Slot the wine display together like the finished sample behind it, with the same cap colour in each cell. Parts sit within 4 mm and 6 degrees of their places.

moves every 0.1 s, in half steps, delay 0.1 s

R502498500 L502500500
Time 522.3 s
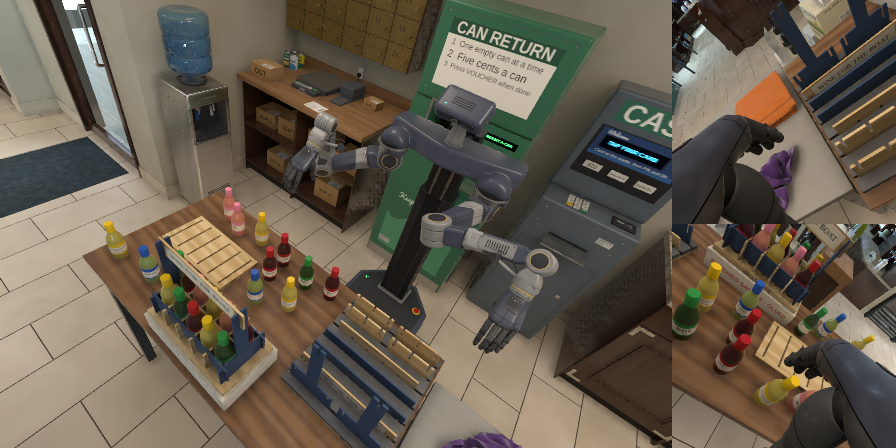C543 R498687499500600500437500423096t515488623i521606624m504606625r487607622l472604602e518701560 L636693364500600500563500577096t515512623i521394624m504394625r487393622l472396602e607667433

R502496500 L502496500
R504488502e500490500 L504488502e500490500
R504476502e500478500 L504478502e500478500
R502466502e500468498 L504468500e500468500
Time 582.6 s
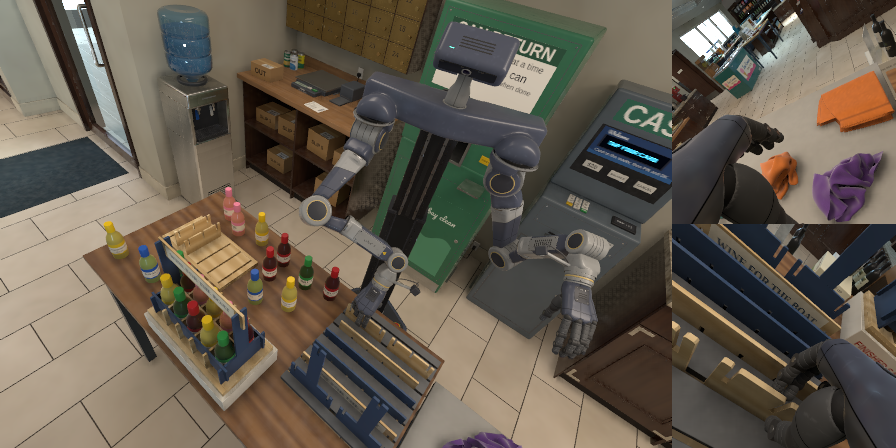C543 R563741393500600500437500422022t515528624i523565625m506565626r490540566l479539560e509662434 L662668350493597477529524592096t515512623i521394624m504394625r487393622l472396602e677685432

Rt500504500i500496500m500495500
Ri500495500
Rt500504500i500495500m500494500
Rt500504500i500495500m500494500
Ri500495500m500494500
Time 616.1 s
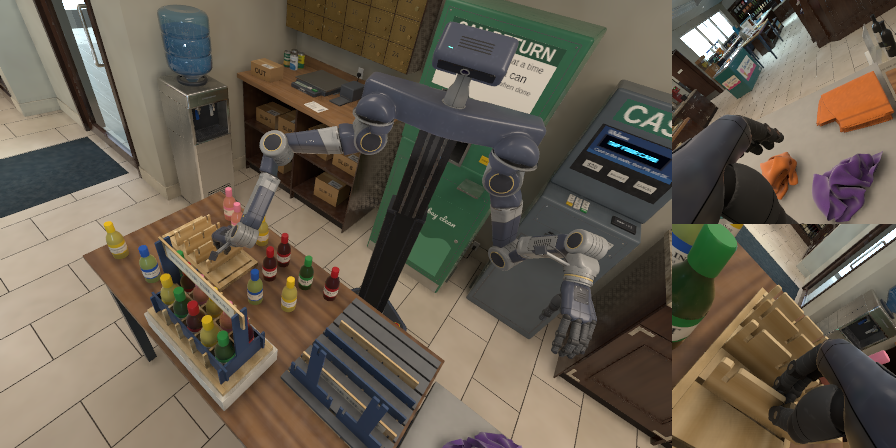C543 R433736450501598518422490562000t515539624i524554625m507554625r490543556l478542551e475643485 L662668350493597477529524592096t515512623i521394624m504394625r487393622l472396602e677685432

R495498506495502491500
R498498504496500496500
R500496504498500500500
R502498502
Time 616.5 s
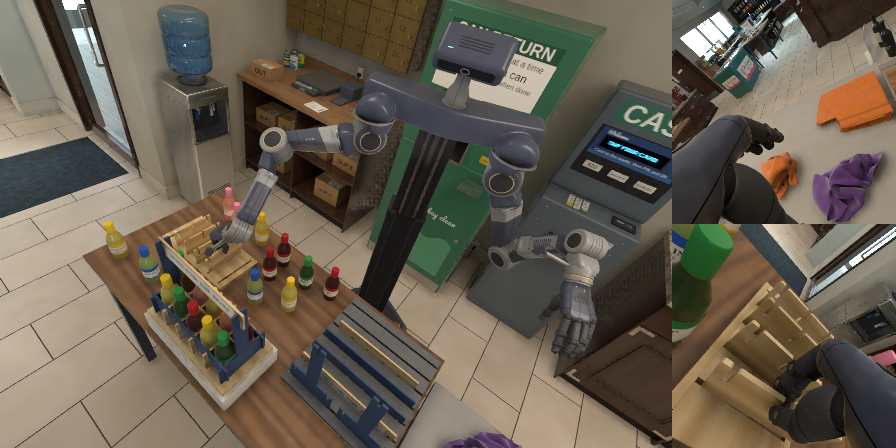C543 R432736451506599514422496563000t515539624i524554625m507554625r490543556l478542551e474642487 L662668350493597477529524592096t515512623i521394624m504394625r487393622l472396602e677685433

hold
hold
R500498502496500500500
R498500502494500499500
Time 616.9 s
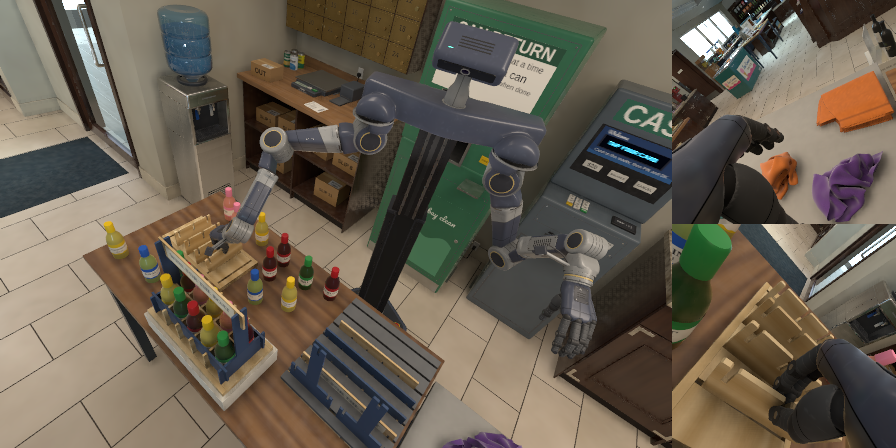C543 R432736451506599514422496563000t515539624i524554625m507554625r490543556l478542551e474642487 L662668350493597477529524592096t515512623i521394624m504394625r487393622l472396602e677685433

R496500502494500499500
R496502500492500499500
R496502500492500501500
R498500502494500501500
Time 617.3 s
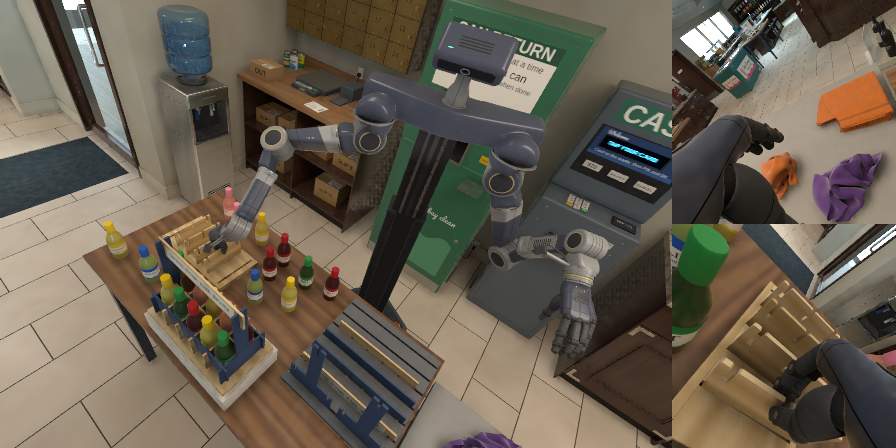C543 R431737451506599508422500563000t515539624i524554625m507554625r490543556l478542551e475642489 L662668350493597477529524592096t515512623i521394624m504394625r487393622l472396602e677685433

R502502504494500503500
R506504505491500505500
R508506505494500503500
R505508507496500504500
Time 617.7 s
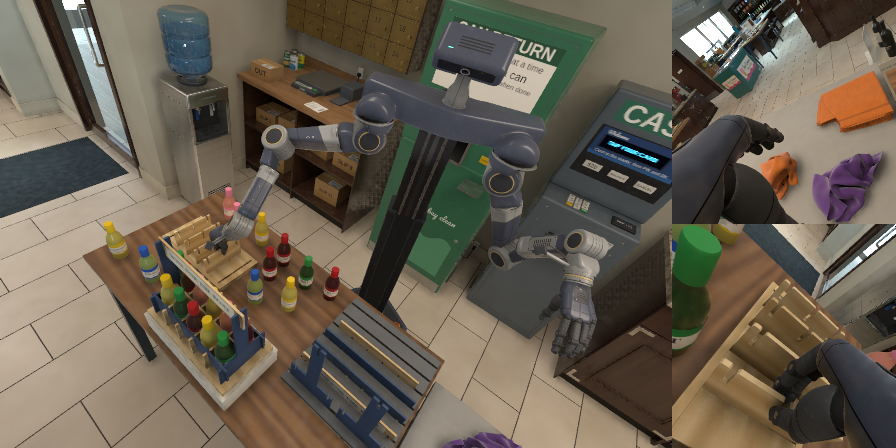C543 R431738451503600503422501563000t515539624i524554625m507554625r490543556l478542551e475643492 L662668350493597477529524592096t515512623i521394624m504394625r487393622l472396602e677685433

R505510507496500504500
R504508504496500504500
R504504504
hold
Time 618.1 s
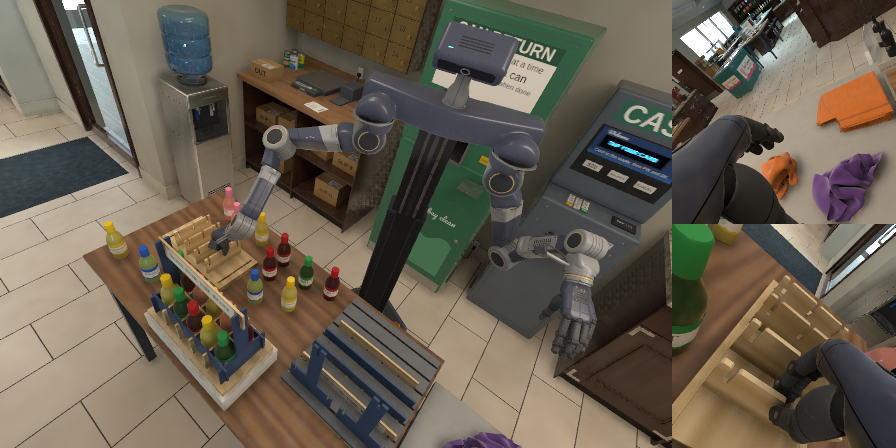C543 R432740452501600500422501563000t515539624i524554625m507554625r490543556l478542551e476644495 L662668350493597477529524592096t515512623i521394624m504394625r487393622l472396602e677685433

hold
R502500500t501511496i499494498m499495498
Rt500504499i500498499m500498499
Rt500499500i500501500m500501500
R502496502t500498500i500502500m500502500
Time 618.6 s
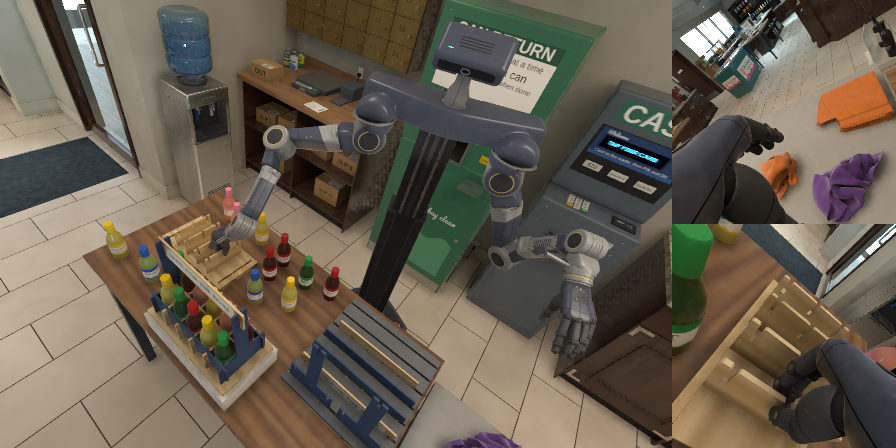C543 R432740452501600500422501563001t515538625i524554625m507554625r490543556l478542551e476644495 L662668350493597477529524592096t515512623i521394624m504394625r487393622l472396602e677685433

R502480502t500497500i500504500m500504500
R500458502t500496500i500504500m500504500e493474511
R500432502500494502500t500491500i500509500m500509500r500498504l500499504e490452523
R502412502500486500500l500499503e491440531
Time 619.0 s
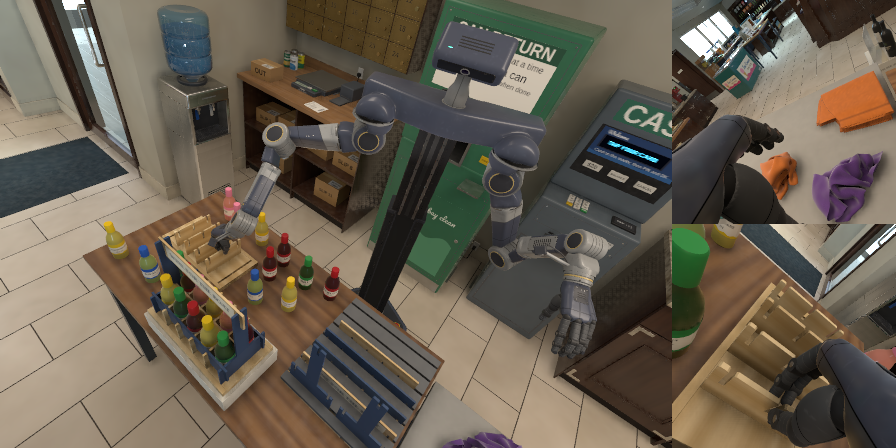C543 R432736452501600500422501563008t515535625i524558625m507558625r490543556l478542551e475641496 L662668350493597477529524592096t515512623i521394624m504394625r487393622l472396602e677685432

R506404501500476500500t500495500r500498507l501498506e496434540
R515404495498468500500l500500503e501432544
R538426484498466500500l500500503e503446530
R563452470500466500500r500500502l500500502e502464516
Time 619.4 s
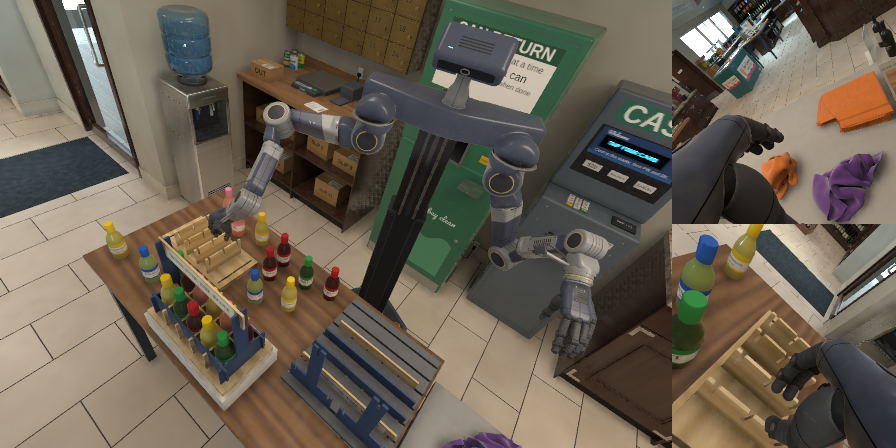C543 R433715451500600500413500549022t515528625i524565625m507565625r490541562l478540556e474627505 L662668350493597477529524592096t515512623i521394624m504394625r487393622l472396602e677685432

R583476458500468500500r500500502e498482498
R591492453500470500500r500500502e494494481
R593500451500472500500l501500501e491504471
R595500452500472500500r500499501e492512465 Le498500500
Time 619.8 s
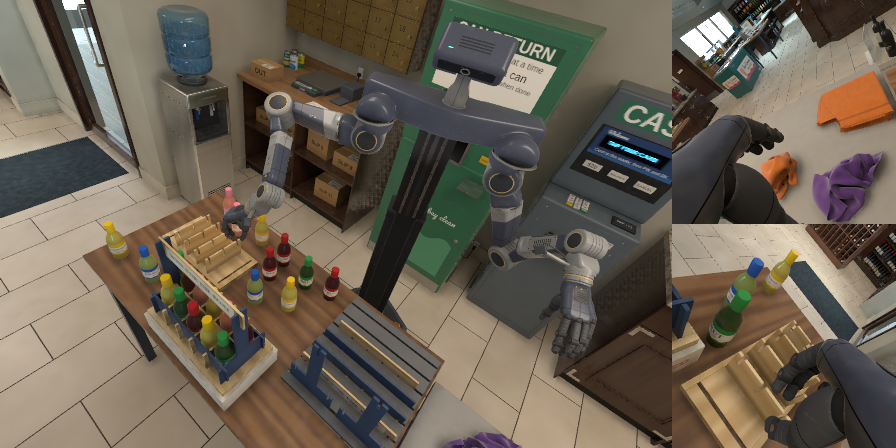C543 R450709443500600500403500525023t515528625i524565625m507566625r490541565l478540558e474621506 L662668350493597477529524592096t515512623i521394624m504394625r487393622l472396602e677685432

R595500452500474500500e490518457
R595500452500474500500l500499501e490516445
R594502449500474498500e492524439
R592500449500476498500e495526433
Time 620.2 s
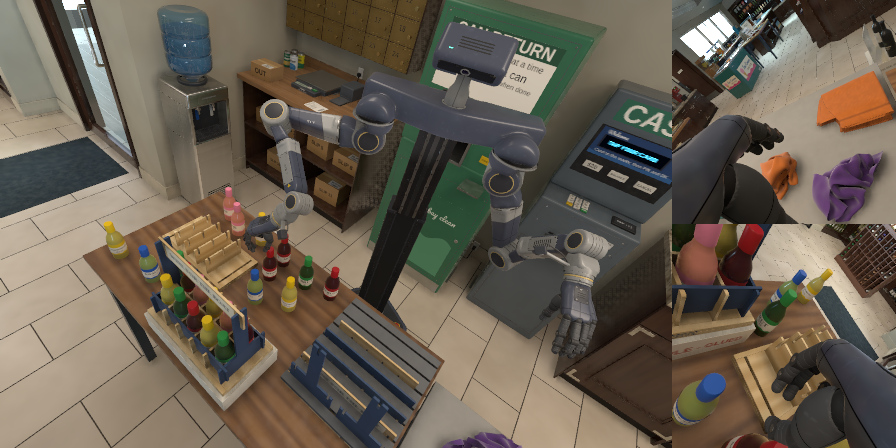C543 R468709433500600500400500508023t515528625i524565625m507566625r490540566l479540559e472624496 L662668350493597477529524592096t515512623i521394624m504394625r487393622l472396602e677685432

R594500449500478500500e498528423
R592498447498478500500e507532416
R592500445498480500500e511532411
R592500447500482500500e518530405
